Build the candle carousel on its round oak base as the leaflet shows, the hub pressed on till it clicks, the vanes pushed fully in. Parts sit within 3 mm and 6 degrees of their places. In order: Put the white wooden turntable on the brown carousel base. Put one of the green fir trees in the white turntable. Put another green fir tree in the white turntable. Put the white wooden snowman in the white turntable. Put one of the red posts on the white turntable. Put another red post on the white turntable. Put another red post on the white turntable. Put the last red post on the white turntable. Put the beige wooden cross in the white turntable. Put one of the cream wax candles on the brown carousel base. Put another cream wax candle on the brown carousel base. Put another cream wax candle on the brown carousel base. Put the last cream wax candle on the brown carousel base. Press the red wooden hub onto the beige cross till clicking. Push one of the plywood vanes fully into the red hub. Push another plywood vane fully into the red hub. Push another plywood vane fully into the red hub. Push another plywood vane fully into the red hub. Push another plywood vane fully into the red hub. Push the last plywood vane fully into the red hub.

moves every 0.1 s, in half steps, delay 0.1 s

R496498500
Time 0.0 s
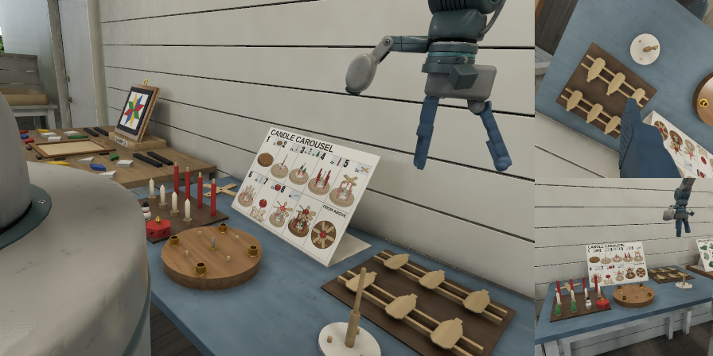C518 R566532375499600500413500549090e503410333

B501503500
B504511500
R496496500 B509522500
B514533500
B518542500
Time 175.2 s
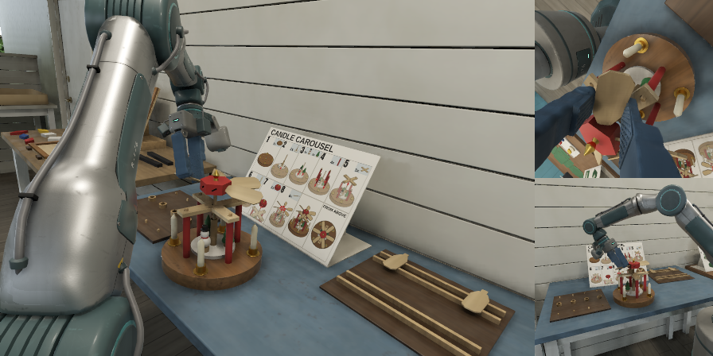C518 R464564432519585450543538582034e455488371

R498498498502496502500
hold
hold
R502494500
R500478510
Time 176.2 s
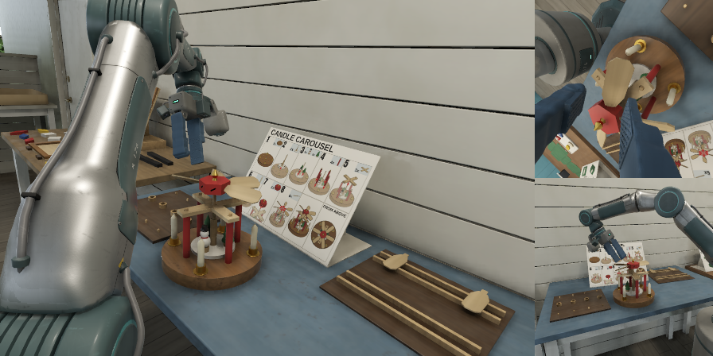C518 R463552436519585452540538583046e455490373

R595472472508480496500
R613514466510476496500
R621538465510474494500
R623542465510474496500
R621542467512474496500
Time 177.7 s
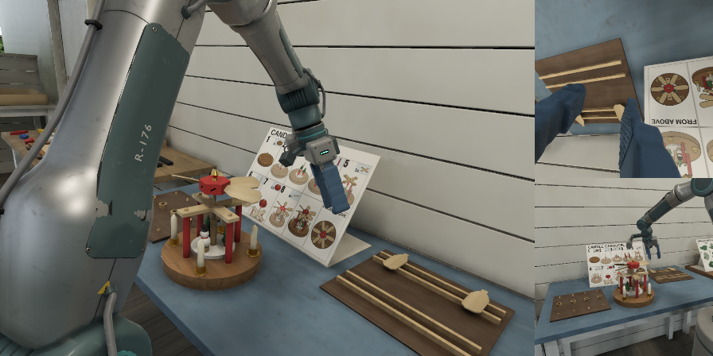C518 R545569414539592496484511598046e478472341

R619542467512474500500
R619542469512474500500
R619542469512476500500
R617542469512476502500
R617542467512474502500
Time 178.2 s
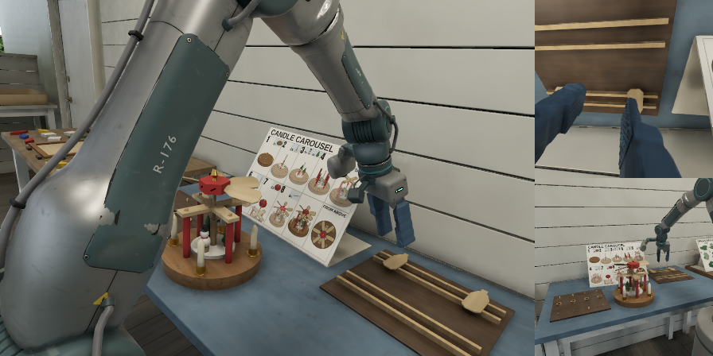C518 R575580407536592514462501593046e493475339

R619540467512474502500
R617540467512476502500
R609538470510476504500
R597534472510478504500
R573526479508484502500
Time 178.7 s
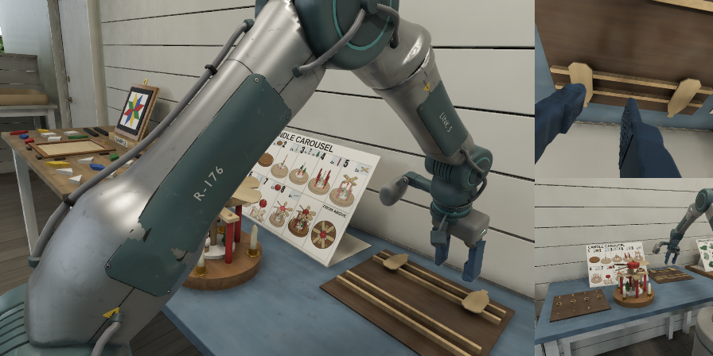C518 R607591398526592531441490580046e518489337

R549516484506490500500
R522506493502494498500
hold
hold
hold
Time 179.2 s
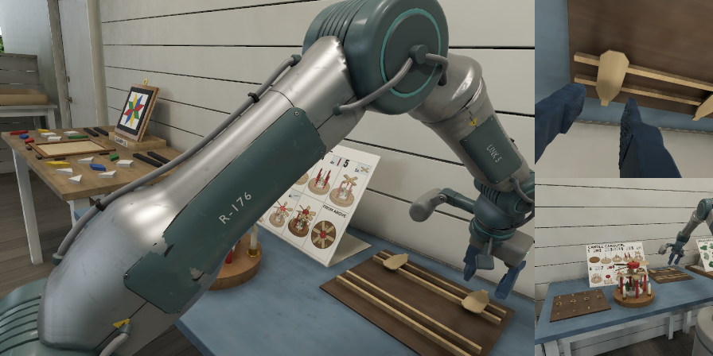C518 R616595395523591536436487575046e524494336

hold
hold
R494496502
hold
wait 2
R498518498
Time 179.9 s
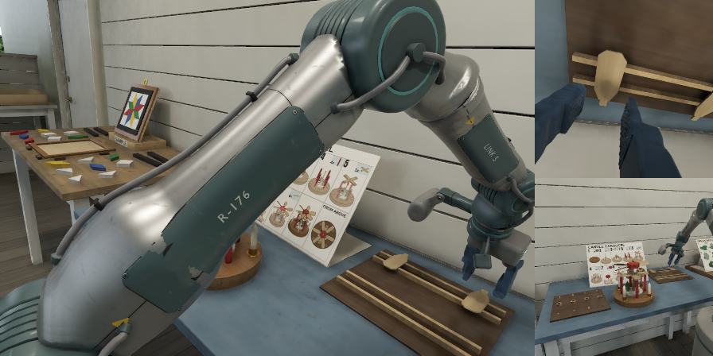C518 R615595396523591535436487576046e524493336

R500540498
R500548498
R500534498
R500524494500500500500
R500520494500500500482
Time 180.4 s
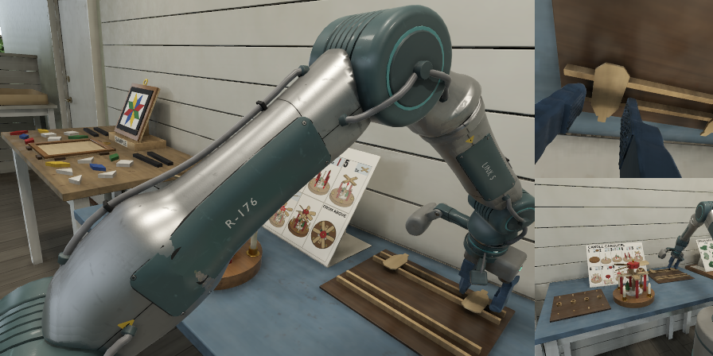C518 R616603396523591535436487576046e526497337

R500512496
hold
hold
hold
hold
R498494500500500500492
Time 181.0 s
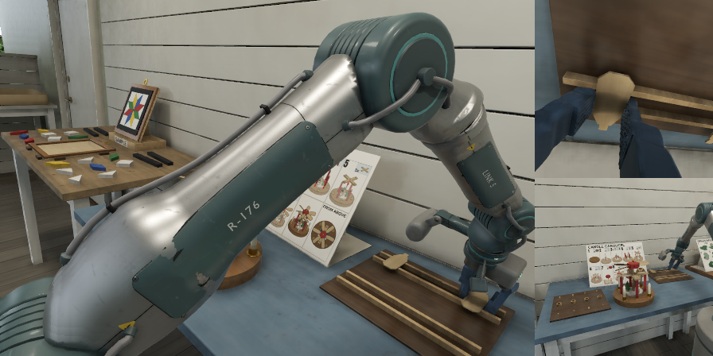C518 R616606395523591535436487576035e528498337

R498468500
R490440500
R454428494496492498500
R414438491492486494500
R384452490490480492500
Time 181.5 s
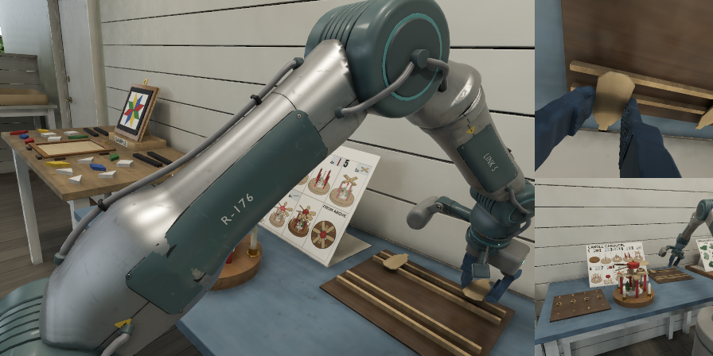C518 R613597395523591535435487575034e523493336

R372462487490478492500
R368470487490476494500
R368470487490478492500
R368470489490478492500
R368468489492478492500
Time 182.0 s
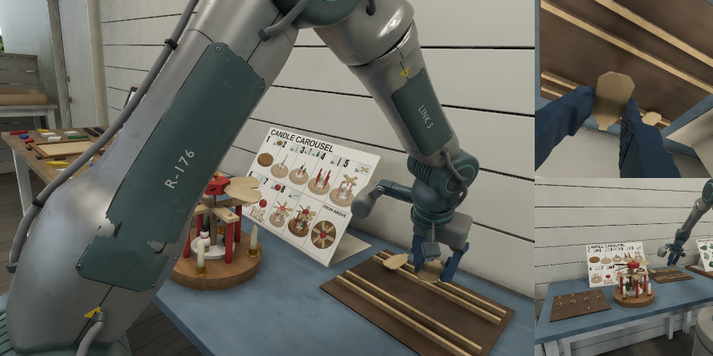C518 R583588392525591532422499562034e500475330

R368468487492476492500
R370468487492476492500
R368470489492478490500
R370470489492478490500
R368468489494476490500
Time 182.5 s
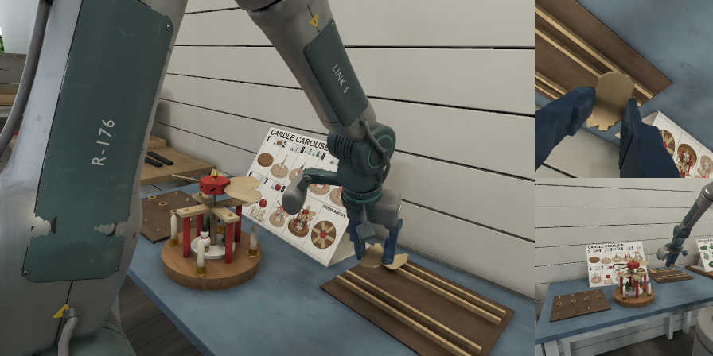C518 R551581389527591531412511546034e476465319

R370468489494476490500
R368470489496478490500
R370470489496478490500
R370468489496476490500
R368468489496476490500
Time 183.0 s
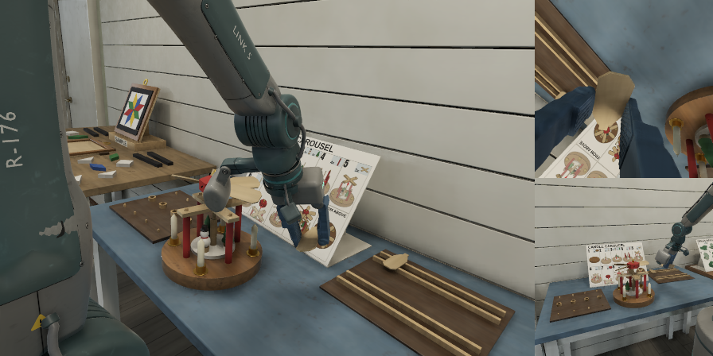C518 R519574386531589533407523528034e456462300

R368470491498476490500
R368470491498476490500
R370470493498476490500
R374472501498478490500
R401482532500480494500
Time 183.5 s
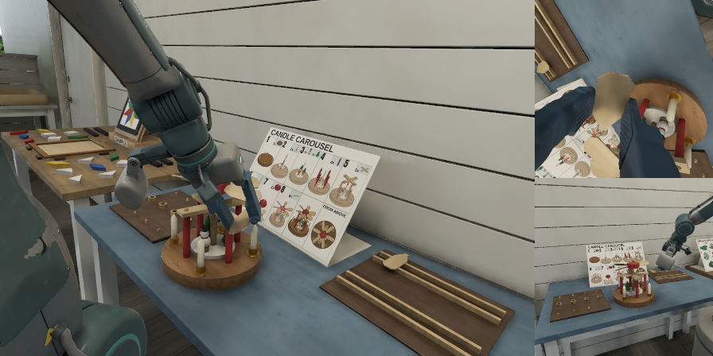C518 R487566384535586537406534509034e455465278

R431494563500484496500
R467504573
R490506560
R503502532
hold
